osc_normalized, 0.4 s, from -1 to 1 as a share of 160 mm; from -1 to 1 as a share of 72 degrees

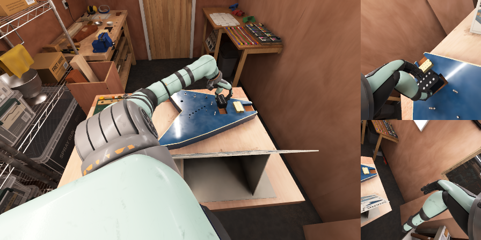R 342 38 573, 0 0 -100, 100 0 0, 81, tips 13 -10 103, 18 89 104, 3 90 105. L 487 463 110, -1 -1 -100, -93 36 0, 33, tips 13 -16 105, 20 -61 105, 6 -61 105. Base. Head 60 49. Camera 33 71 604, 32 57 -75, 87 -50 0

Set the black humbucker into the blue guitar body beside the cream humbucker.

[0.000, 0.000, 0.000, 0.000, 0.000, 0.000, -1.00, 0.000, 0.000, 0.000, 0.000, 0.000, 0.000, 0.000, 0.000, 0.000, 0.068, -0.048, -0.168, 0.002, 0.000, -0.040, 0.56, 0.000, 0.000, 0.000, 0.000, 0.000, 0.000, 0.000, 0.000, 0.000, 0.000, 0.000, 0.000, 0.000, 0.000]
